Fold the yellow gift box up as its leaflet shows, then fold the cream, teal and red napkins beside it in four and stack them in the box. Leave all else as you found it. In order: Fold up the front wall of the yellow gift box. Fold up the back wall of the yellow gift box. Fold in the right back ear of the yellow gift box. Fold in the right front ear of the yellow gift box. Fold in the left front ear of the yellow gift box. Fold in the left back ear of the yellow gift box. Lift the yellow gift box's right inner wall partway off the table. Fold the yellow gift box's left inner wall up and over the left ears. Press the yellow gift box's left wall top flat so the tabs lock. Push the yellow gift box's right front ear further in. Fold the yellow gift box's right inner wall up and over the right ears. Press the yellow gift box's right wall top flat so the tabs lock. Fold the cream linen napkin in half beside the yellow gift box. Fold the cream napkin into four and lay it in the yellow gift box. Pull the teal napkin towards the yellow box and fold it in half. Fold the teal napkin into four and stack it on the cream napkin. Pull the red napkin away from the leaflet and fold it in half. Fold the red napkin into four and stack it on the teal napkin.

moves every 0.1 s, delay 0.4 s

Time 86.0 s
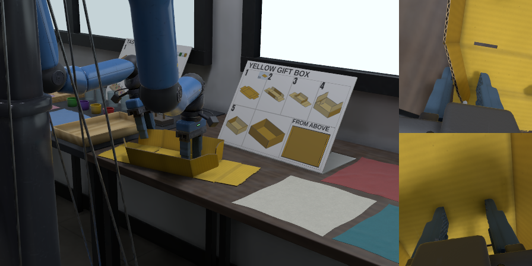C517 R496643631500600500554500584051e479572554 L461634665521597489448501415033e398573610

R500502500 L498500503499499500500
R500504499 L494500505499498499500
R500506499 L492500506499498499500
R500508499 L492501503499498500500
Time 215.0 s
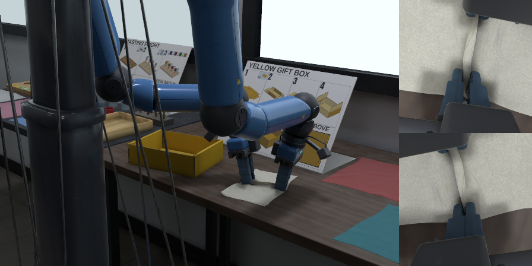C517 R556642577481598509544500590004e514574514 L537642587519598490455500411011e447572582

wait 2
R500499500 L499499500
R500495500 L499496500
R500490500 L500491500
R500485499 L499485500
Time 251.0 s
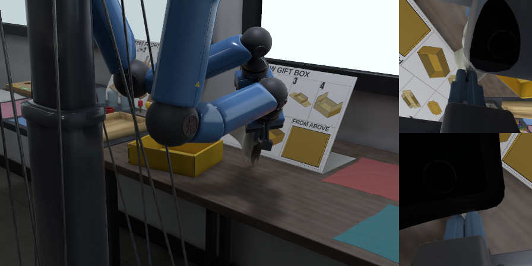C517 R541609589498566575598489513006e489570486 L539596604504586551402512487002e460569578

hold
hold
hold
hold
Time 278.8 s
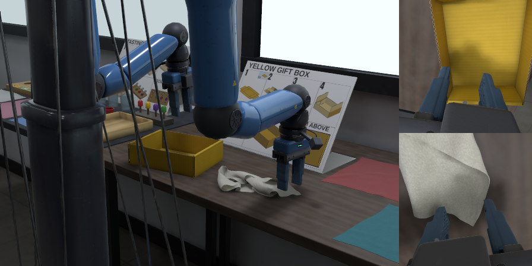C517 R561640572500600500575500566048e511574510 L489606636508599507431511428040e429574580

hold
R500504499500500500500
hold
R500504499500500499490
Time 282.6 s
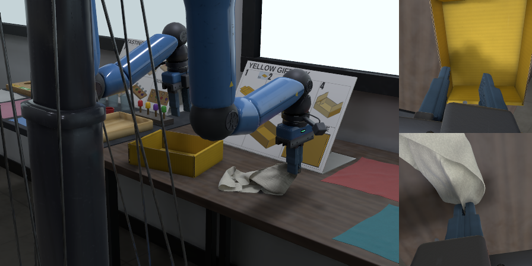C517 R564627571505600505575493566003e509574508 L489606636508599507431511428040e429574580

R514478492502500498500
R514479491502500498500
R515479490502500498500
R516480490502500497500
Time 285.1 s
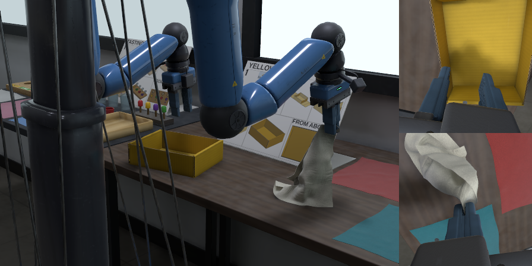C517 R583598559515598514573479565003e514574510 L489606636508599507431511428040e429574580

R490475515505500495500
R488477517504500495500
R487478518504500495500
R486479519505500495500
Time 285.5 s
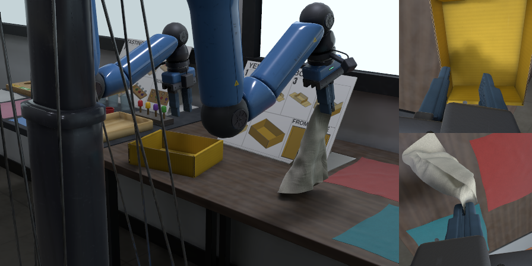C517 R580584564523595521571469563003e514574511 L489606636508599507431511428040e429574580

R485481520505500495500
R485482521505500495500
R484484522505500496500
R483486522504500496500
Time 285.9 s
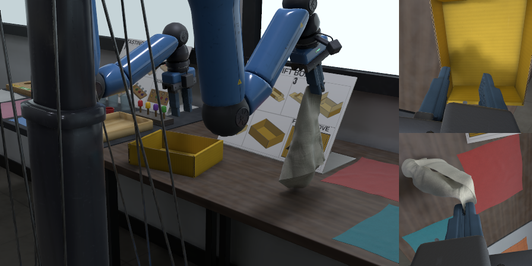C517 R575574572531591527568459560003e515574513 L489606636508599507431511428040e429574580

R483486522503499496500
R483487523502499498500
R484491521502500499500
R490496513
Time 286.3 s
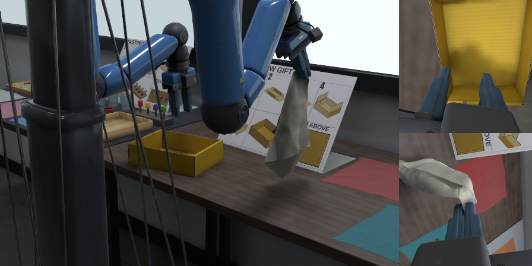C517 R568567580537587532566451557003e515574516 L489606636508599507431511428040e429574580

hold
hold
hold
hold
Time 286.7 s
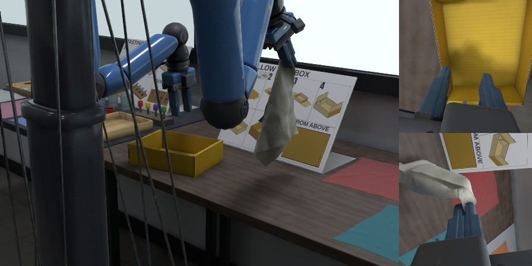C517 R560562591540584535563446556003e515573522 L489606636508599507431511428040e429574580

hold
hold
hold
hold
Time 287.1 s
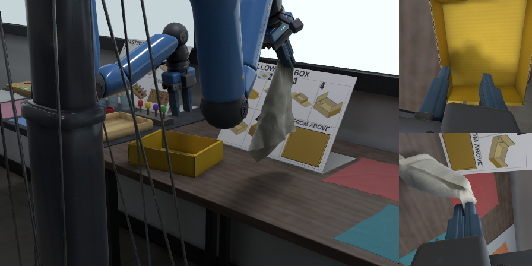C517 R560562591540584536563446556003e515573523 L489606636508599507431511428040e429574580

hold
R500499500
hold
hold
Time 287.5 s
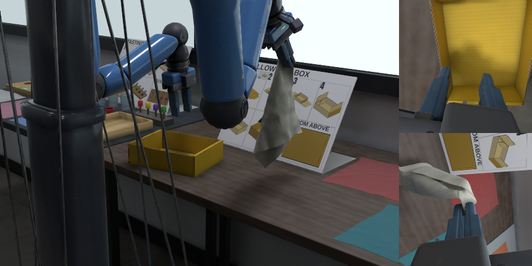C517 R560562591540584536563446556003e515573523 L489606636508599507431511428040e429574580

hold
hold
hold
hold
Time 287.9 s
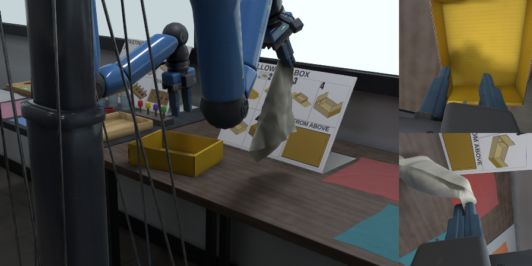C517 R560562591540584536563446556003e515573523 L489606636508599507431511428040e429574580

hold
hold
hold
hold
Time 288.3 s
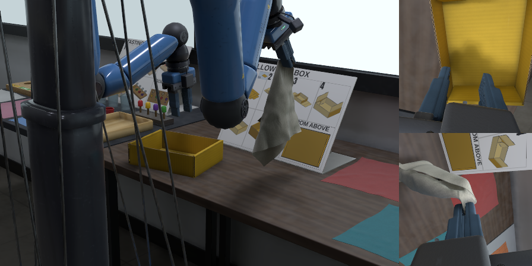C517 R560562591540584536563446556003e515573523 L489606636508599507431511428040e429574580

hold
hold
hold
hold
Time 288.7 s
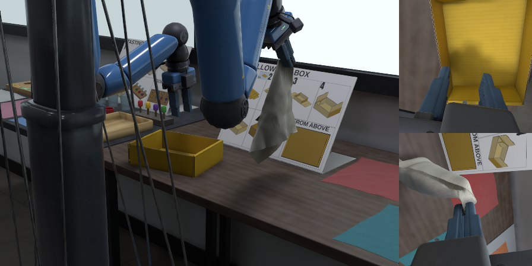C517 R560562591540584536563446556003e515573523 L489606636508599507431511428040e429574580

hold
hold
hold
hold
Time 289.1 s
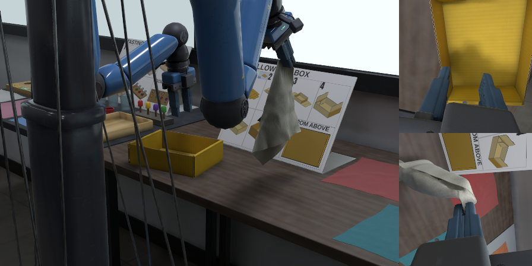C517 R560562591540584536563446556003e515573523 L489606636508599507431511428040e429574580

hold
hold
hold
hold
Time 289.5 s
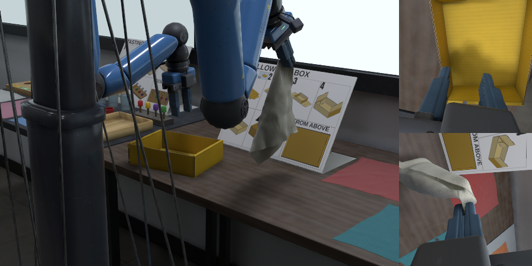C517 R560562591540584536563446556003e515573523 L489606636508599507431511428040e429574580

hold
hold
hold
hold
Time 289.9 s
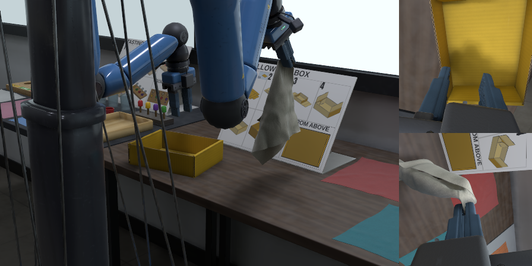C517 R560562591540584536563446556003e515573523 L489606636508599507431511428040e429574580

hold
hold
hold
hold
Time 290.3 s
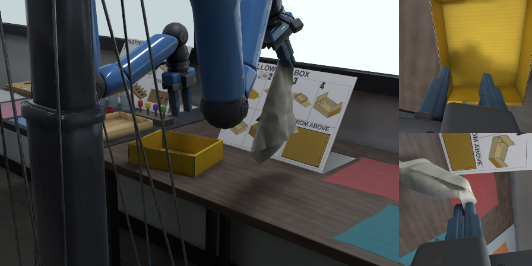C517 R560562591540584536563446556003e515573523 L489606636508599507431511428040e429574580

hold
hold
hold
hold
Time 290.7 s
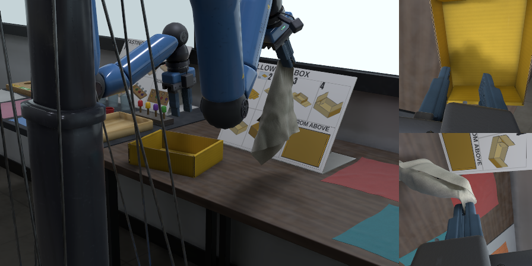C517 R560562591540584536563446556003e515573523 L489606636508599507431511428040e429574580

hold
hold
hold
hold
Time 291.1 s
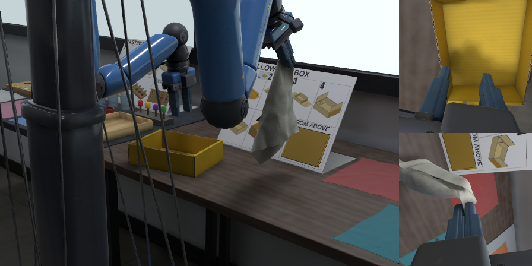C517 R560562591540584536563446556003e515573523 L489606636508599507431511428040e429574580

hold
hold
hold
hold
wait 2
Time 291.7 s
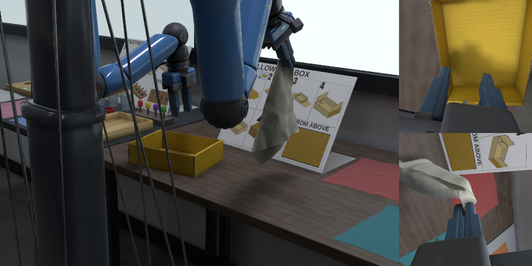C517 R560562591540584536563446556003e515573523 L489606636508599507431511428040e429574580

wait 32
L509494490500496494500
L518488480500491489500
L521487477501490487500
L522487477501490487497
L522488477500490487497
L522490478500490486500
L523491478500490486500
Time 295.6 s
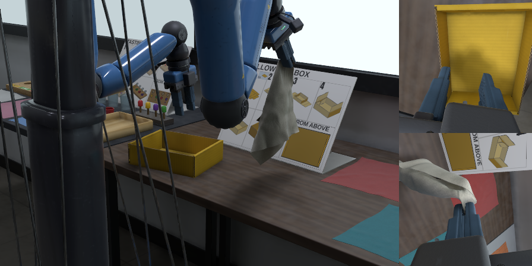C517 R560562591540584536563446556003e515573523 L493604632515598508437516424040e427574579

L523491478500490487500
L523492478501491487500
L524492479501491486500
L524494479500490487500
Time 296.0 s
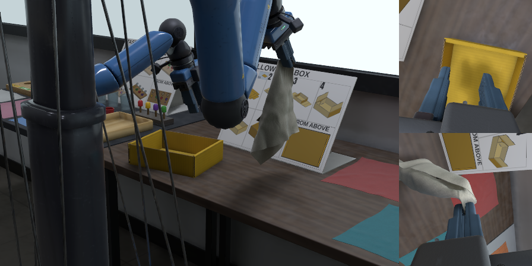C517 R560562591540584536563446556003e515573523 L503599622533593513455528415040e421574575

L524495479500490487500
L525495480500490486500
L525496481500490486500
L525498481501490487500
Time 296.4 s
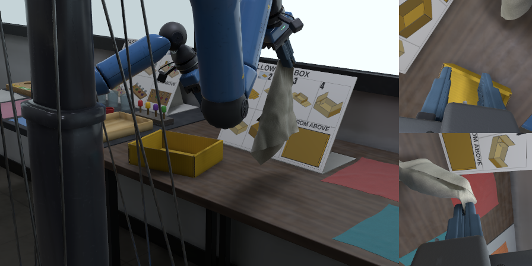C517 R560562591540584536563446556003e515573523 L514595612549585520474536410037e414573574

L526498482501490487500
L527499482500490487500
L525500484500491488500
L515500491500495492500
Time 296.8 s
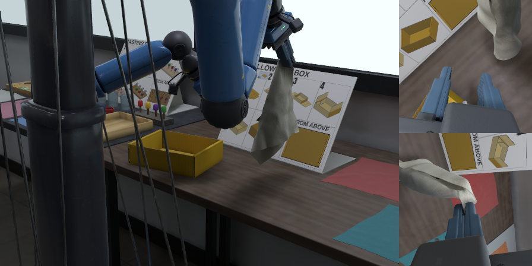C517 R560562591540584536563446556003e515573523 L525593603562573529497539408037e412573578

L504500497500498497500
L499500500
hold
hold
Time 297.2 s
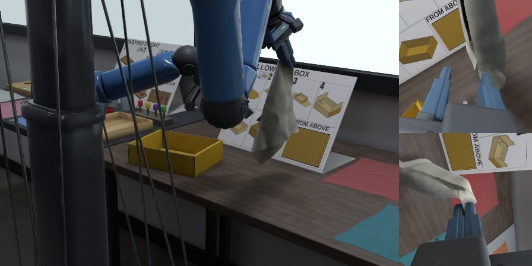C517 R560562591540584536563446556003e515573523 L536593595569560540518539410037e418574581

hold
L509506506
L516512511500500500497
R500500500 L518512512
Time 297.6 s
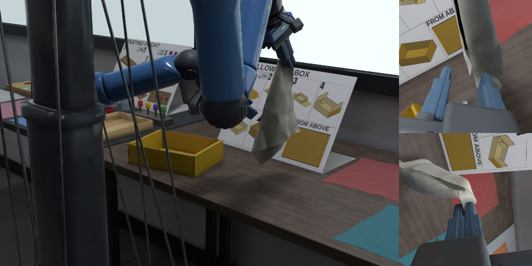C517 R560562591540584536563446556003e515573523 L537593594570558541521539410037e418574581

L516512510
L514510508500500500493
L511509505500500500481
L507506501
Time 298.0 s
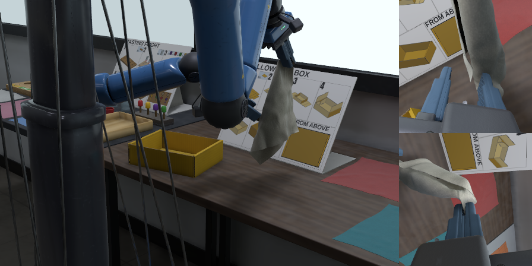C517 R560562591540584536563446556003e515573523 L541595596570558541521539410037e421574580

L502503498500500500491
L501501497
L500500497500500500497
L500500498
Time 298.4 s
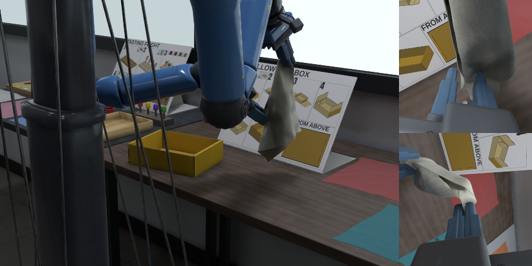C517 R560562591540584536563446556003e515573523 L547600600570558541521539410016e427574579

L500500500500500500505
hold
L500500500500500500495
hold
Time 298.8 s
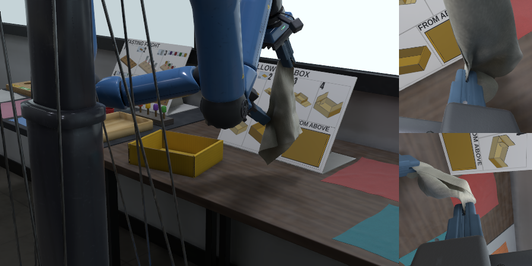C517 R560562591540584536563446556003e515573523 L548601599570558541521539410002e427574579

hold
hold
hold
hold
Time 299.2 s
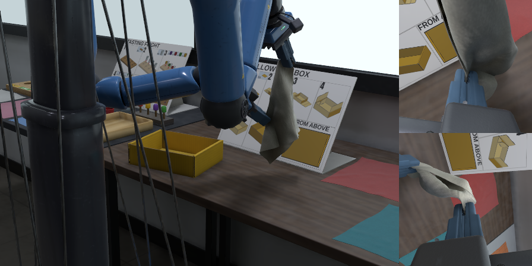C517 R560562591540584536563446556003e515573523 L548601599570558541521539410004e427574579

hold
hold
hold
hold
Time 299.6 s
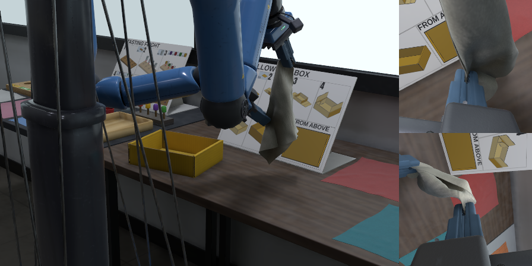C517 R560562591540584536563446556003e515573523 L548601599570558541521539410004e427574579

hold
hold
hold
hold
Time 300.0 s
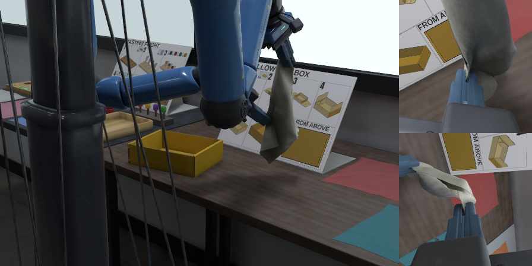C517 R560562591540584536563446556003e515573523 L548601599570558541521539410002e427574579

hold
hold
R501503495499500500500 L496495500501504504500
R501506491498500500500 L493491500503507508500
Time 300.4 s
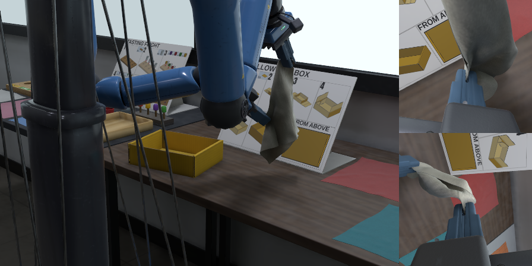C517 R560562591540584536563446556003e515573523 L548601599570558541521539410002e427574579

R501507489497500500500 L492490500503507510500
R502508488 L492490500503507510500
R503508489498500500500 L492490501503507510500
R502509489498499500500 L492490501504507510500
R502509490498499500500 L492490501504507510500
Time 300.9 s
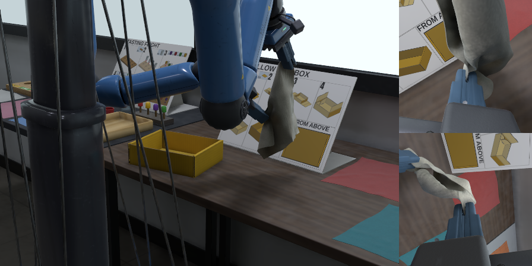C517 R561563590540585535563447556003e514573521 L547600599569561539515541410002e427574579

R502508490498500500500 L491490501503507510500
R502508489498500499500 L491490501503508510500
R502508489498500499500 L491490501504508510500
R502508489498500500500 L492490501504507510500
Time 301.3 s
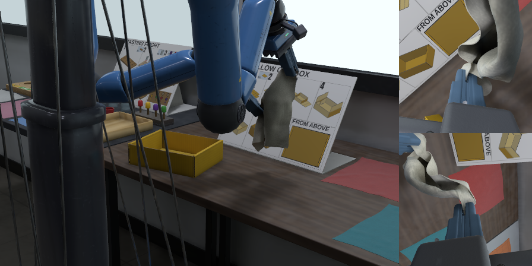C517 R562567584540586532563449559003e513574516 L543595600562570535497547412002e429574579

R502509489498500500500 L492490501503507510500
R503509490498500500500 L491490501503507510500
R503508490497499500500 L491490501503507510500
R502508489 L491490501504507510500
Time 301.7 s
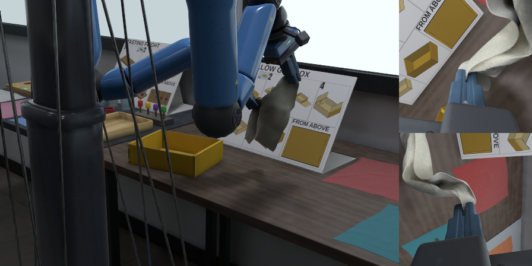C517 R562571579540587529563451561003e510574511 L539591600555577532479550416002e432574580

R502508489498500499500 L492489502504507510500
R502508489498500499500 L491489501503507510500
R502509489498500500500 L491489501503507510500
R502509490498500500500 L491490502504507510500
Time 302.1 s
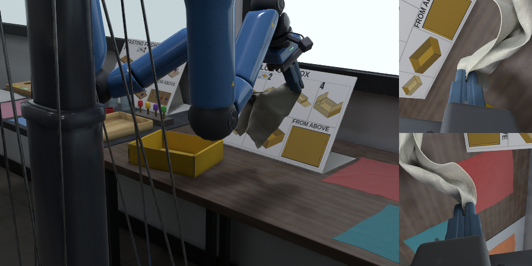C517 R564575575540588526562453563003e508574508 L535586600546583531462550422002e437574580

R502508491498500500500 L492490502503507509500
R501504494 L495494500502504506500
hold
hold
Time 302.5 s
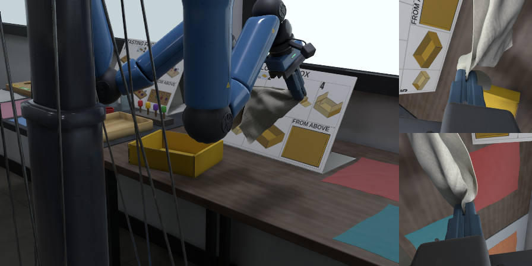C517 R565578570540589524562455564003e505574503 L531582601537588531447547430002e442573580

hold
hold
hold
hold
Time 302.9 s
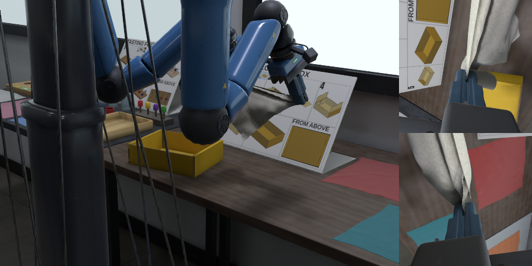C517 R565581567540589522562456565003e504574501 L529579601531590532438544435002e446573580

hold
hold
hold
hold
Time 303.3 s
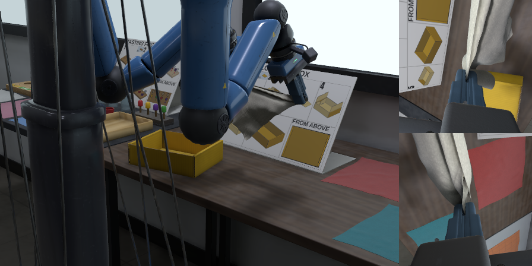C517 R565581567540589522562456565003e504574501 L529579601531590532438544435002e446573580

hold
hold
hold
hold
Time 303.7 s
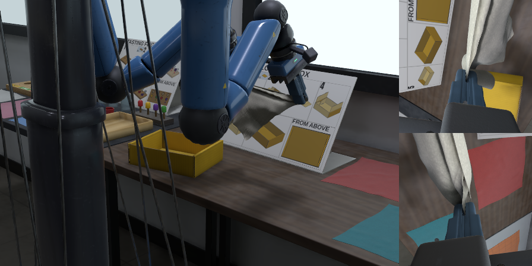C517 R565581567540589522562456565003e504574501 L529579601531590532438544435002e446573580

hold
hold
hold
hold
